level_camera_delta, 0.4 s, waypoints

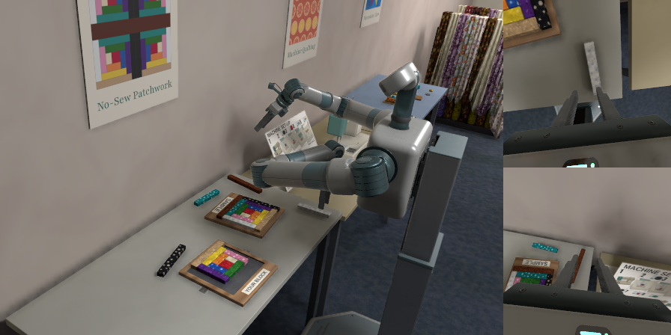R 93 793 1957, -50 82 28, 49 0 87, 45. L 384 1027 1693, -2 100 1, 51 0 86, 45. Base. Camera 1106, 3 46 89, 100 -7 0

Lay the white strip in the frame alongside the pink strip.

R500500500500500500500 L530525518499494498500 B500500500
